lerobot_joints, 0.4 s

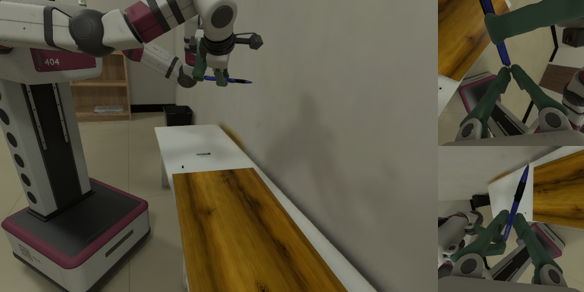R joints 87 -6 41 60 -100 34, 541 135 415, -18 68 -71, 18 -68 -71, 10. L joints 46 34 122 86 -107 -97, 472 125 416, 19 -68 -71, 18 -69 70, 3. Torso joints 484. Camera 798 -448 510, -36 83 -43, 90 43 7
{"right_j1.pos": 87.3, "right_j2.pos": -6.0, "right_j3.pos": 40.9, "right_j4.pos": 60.2, "right_j5.pos": -99.8, "right_j6.pos": 33.5, "right_grip.pos": 10, "left_j1.pos": 45.5, "left_j2.pos": 33.9, "left_j3.pos": 122.4, "left_j4.pos": 86.4, "left_j5.pos": -106.6, "left_j6.pos": -96.6, "left_grip.pos": 3, "t1.pos": 484.4}

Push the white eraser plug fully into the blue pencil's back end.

{"right_j1.pos": 87.4, "right_j2.pos": -6.0, "right_j3.pos": 40.9, "right_j4.pos": 60.2, "right_j5.pos": -99.8, "right_j6.pos": 33.5, "right_grip.pos": 0, "left_j1.pos": 45.6, "left_j2.pos": 33.7, "left_j3.pos": 122.0, "left_j4.pos": 86.1, "left_j5.pos": -106.7, "left_j6.pos": -97.1, "left_grip.pos": 0, "t1.pos": 484.4}
